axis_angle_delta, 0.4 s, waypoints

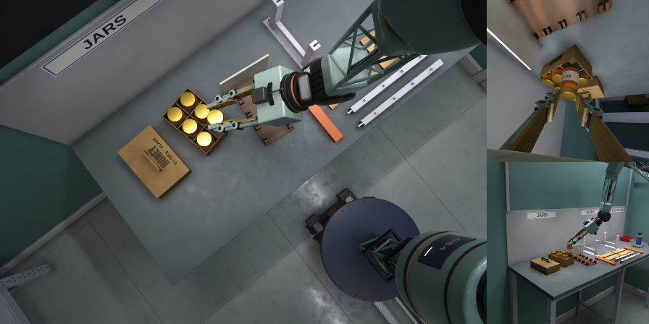R 793 270 184, 41 63 -66, -84 54 0, 43. Camera 577 350 1104, 8 -6 -99, -61 -80 0

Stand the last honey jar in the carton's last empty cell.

position: 0.0 0.0 -5.7; rotation: 0.63 -0.67 -0.40 0.1; gripper: 3.4
